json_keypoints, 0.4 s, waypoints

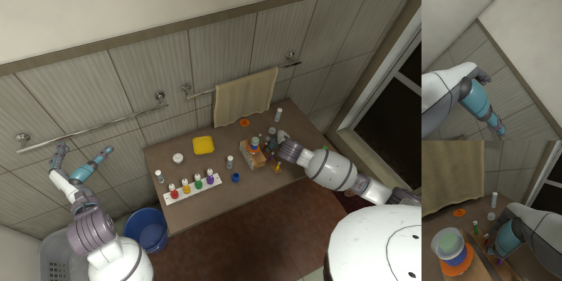R 684 -323 73, 35 22 -91, 53 -85 0, 16, tips 22 32 153, 23 84 155, 9 54 93. L 680 406 525, 85 -52 -10, -52 -86 3, 119, tips 21 13 152, 30 -130 154, 6 -130 154. Base. Camera 176 224 1106, 53 -23 -82, -42 -91 -2
{"right": {"points": [641.1, -350.1, 181.9, 674.0, -308.2, 72.8, 693.0, -338.8, 72.7], "thumb": [21.7, 32.4, 153.4], "index": [22.7, 83.5, 154.7], "middle": [8.9, 54.1, 93.1]}, "left": {"points": [578.2, 468.4, 536.8, 644.4, 346.9, 527.2, 716.1, 465.9, 522.4], "thumb": [21.4, 13.5, 151.9], "index": [29.9, -129.6, 153.6], "middle": [5.8, -130.1, 154.5]}, "base": [0.0, 0.0, 0.000]}

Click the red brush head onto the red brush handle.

{"right": {"points": [651.1, -344.7, 156.6, 686.5, -306.8, 47.6, 700.5, -328.8, 47.6], "thumb": [21.3, 40.1, 153.4], "index": [23.7, 76.6, 154.8], "middle": [8.8, 54.2, 93.3]}, "left": {"points": [578.6, 468.2, 536.9, 644.8, 346.8, 527.3, 716.5, 465.7, 522.5]}, "base": [0.2, -0.1, 0.000]}
